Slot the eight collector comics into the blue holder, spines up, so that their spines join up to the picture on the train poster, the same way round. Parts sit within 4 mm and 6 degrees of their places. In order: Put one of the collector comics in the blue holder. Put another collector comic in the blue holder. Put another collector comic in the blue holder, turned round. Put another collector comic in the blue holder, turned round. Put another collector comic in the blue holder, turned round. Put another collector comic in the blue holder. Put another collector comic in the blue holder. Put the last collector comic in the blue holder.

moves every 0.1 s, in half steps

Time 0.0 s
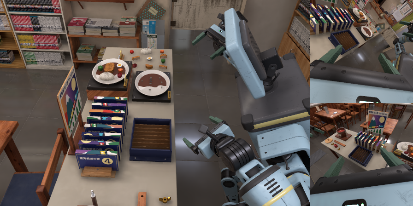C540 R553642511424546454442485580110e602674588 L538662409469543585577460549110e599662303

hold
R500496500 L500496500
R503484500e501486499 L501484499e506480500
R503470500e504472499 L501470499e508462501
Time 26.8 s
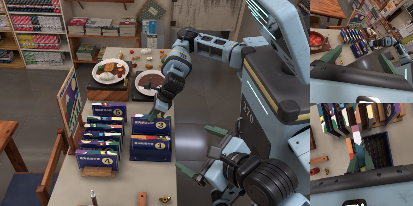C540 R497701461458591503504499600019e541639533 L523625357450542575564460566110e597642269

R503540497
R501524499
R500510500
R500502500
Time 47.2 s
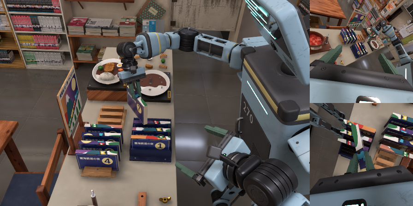C540 R484687481524591466417501444019e540639533 L523625357450542575564460566110e597642269

R560504514501410499500
R557512513501412499500e495496494
R550524512500420500500e497500497
R543538513500430500500e500510497
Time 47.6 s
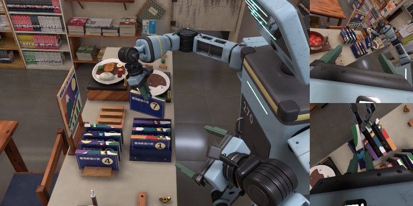C540 R495688483539591485461501408019e539639532 L523625357450543575564460566110e597643269

R531556510500448500500e500520497
R519566507500466500500
R511562504499482499500
R504544502
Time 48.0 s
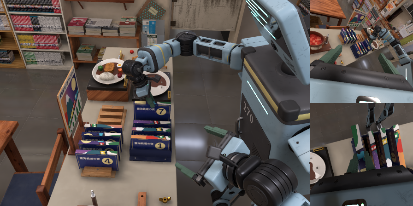C540 R501702485543590499496501400019e540644531 L523625357450542575564460566110e597642269

R500526500
R500512500
R499504499
hold
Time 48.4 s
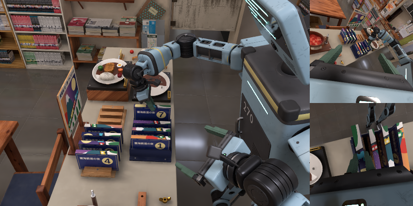C540 R501706485542591499496501400019e540645531 L523625357450542575564460566110e597642269

hold
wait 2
R500506500
R500516500
R501528499
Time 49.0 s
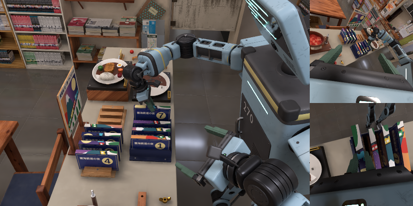C540 R501708485542591499496501400019e540646531 L523625357450542575564460566110e597642269

R500534500
R500528500
R500514500
hold
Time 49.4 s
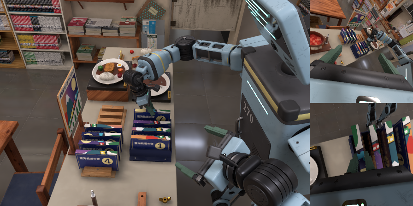C540 R501713485543591499496501400019e539649530 L523625357450543575564460566110e597642269

hold
hold
R500502500
R500506500
R501514499
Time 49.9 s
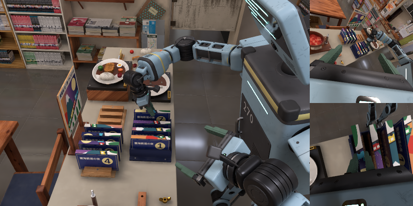C540 R501714485543590499496501400019e539649530 L523625357450542575564460566110e597642269

R500522497500500500500
R499526499
R500524500
R500516500
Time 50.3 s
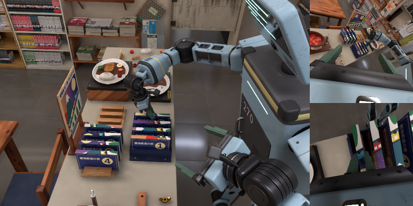C540 R502719485543590499496501400019e539651529 L523625357450543575564460566110e597642269

R500510500500500500514
hold
hold
hold
hold
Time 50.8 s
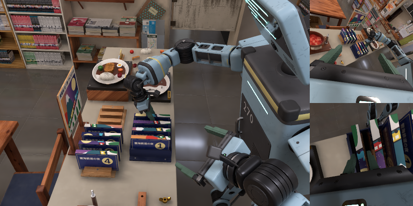C540 R502721485543590499496501400033e539652529 L523625357450542575564460566110e597642269

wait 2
R500496500
R500488500
R499470499500504500500
R495456497500510500500
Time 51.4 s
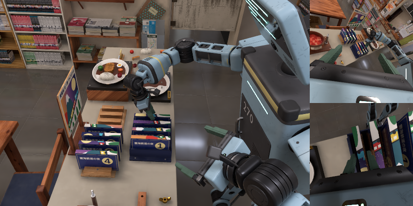C540 R501717485543590499495501400033e539651529 L523625357450542575564460566110e597642269

R483446493500526500500
R471444486500546500500
R456458478500570500500e496482498
R444476473500588500500e496490498
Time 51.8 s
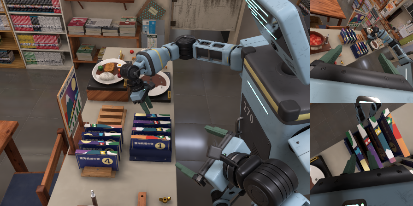C540 R495707482539591485462501407033e539647530 L523625357450542575564460566110e597642269

R434490470500598500500e500498500
R431500470500604500500
R428500470500606500500
R428502473500608500500
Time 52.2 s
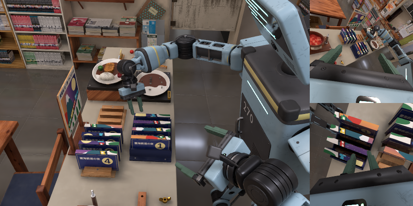C540 R483706476522591465413502450033e539647530 L523625357450542575564460566110e597642269

R428502476501606501500
R428502479501602501500
R432500480500596503500
R437500483500592503500
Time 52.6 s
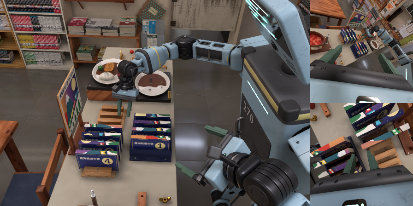C540 R465706471488592462406501533033e539647529 L523625357450542575564460566110e597642269

R440502486500590500500e483486481
R440502486500590500500
R440502486501590501500e471502459
R441506488501592501500e468514446
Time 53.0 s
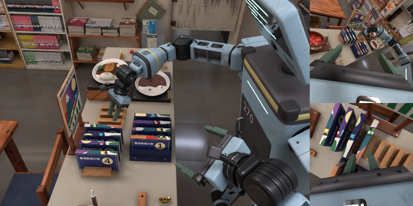C540 R452707468466592479447499585033e533645523 L523625357450542575564460566110e597642269

R444510491500590500500
R455510492500574500500
R469512495501552501500
R483510499501530501500
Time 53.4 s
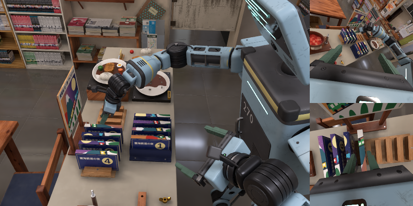C540 R442709466460591501498499600033e527647510 L523625357450542575564460566110e597642269

R494508500500514500500
hold
hold
hold
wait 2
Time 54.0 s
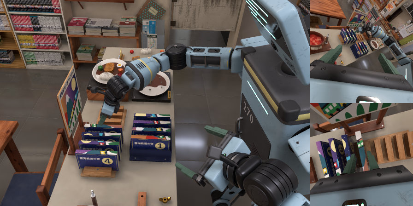C540 R441710466460591503504499600033e526648508 L523625357450542575564460566110e597642269

R500508500
R500516500
R500532500
R500540500
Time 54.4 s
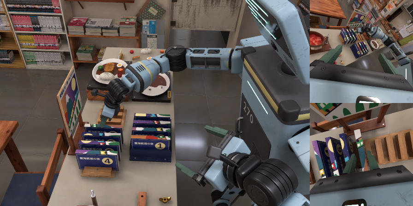C540 R441715466460591503504498600033e526649508 L523625357450542575564460566110e597642269

R500534500
R500518500
R500506500
hold
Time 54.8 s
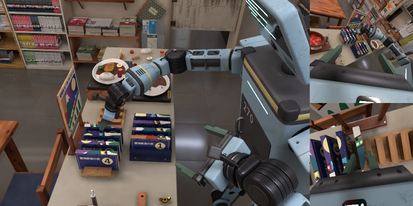C540 R442718466460591503504499600033e526652507 L523625357450542575564460566110e597642269

hold
R500500500500500500467
hold
hold
hold
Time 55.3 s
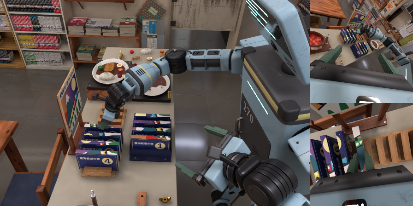C540 R441719466460591503504499600019e526652507 L523625357450542575564460566110e597642269

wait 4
R499498501
R499492501
R500474500
R501452499
R501428499
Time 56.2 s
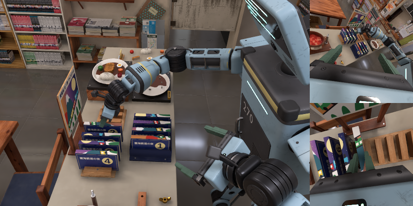C540 R441715466460591503504498600019e526650508 L523625357450542575564460566110e597642269

R504412499500496500500
R507402496500486500500
R514406495500476500500
R525422489500458500500
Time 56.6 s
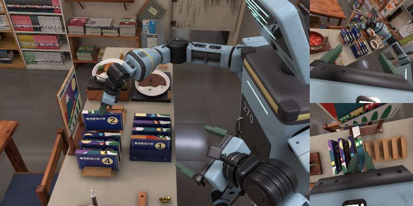C540 R443694465460591499495499600019e527641512 L523625357450542575564460566110e597642269

R536442487500440500500
R546464483499424499500
R554480482499416499500
R556492482500412500500
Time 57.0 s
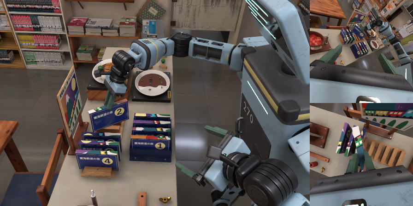C540 R452685462467592478445500583019e531639521 L523625357450542575564460565110e597642269

R558498481500410500500e516504524
R561500481499408499500e509504513
R562500485500408500500
R560500487500410500500
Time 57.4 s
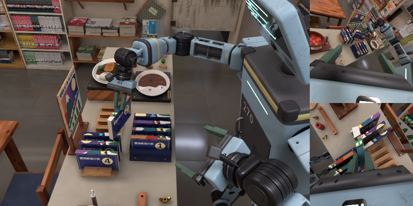C540 R465684458489592462405501530019e534640524 L523625357450542575564460566110e597642269

R562500488500410500500
R560498489499408499500
R560500492499408499500
R560500492500410500500
